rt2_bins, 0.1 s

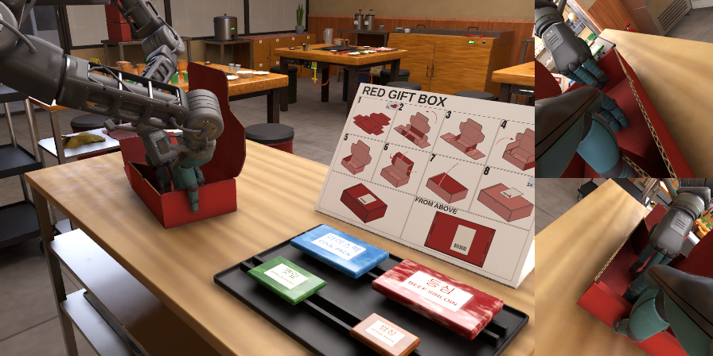R 221 -362 860, 11 -9 -99, -28 95 -12, 3, tips 17 38 124, 23 56 122, 6 56 121, -10 43 54. L 173 -212 838, 11 3 -99, -35 94 -1, 55, tips 15 -10 124, 24 -78 125, 6 -82 125, -10 -41 66. Base. Camera 156 -1241 1262, 23 90 -37, 97 -25 -1

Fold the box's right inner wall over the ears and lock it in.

0 128 128 128 128 128 128 255 128 128 128 128 128 128 128 128 128 128 128 128 128 128 128 128 128 128 99 128 128 128 128 128 128 128 128 128 128 128 128 128 128 128
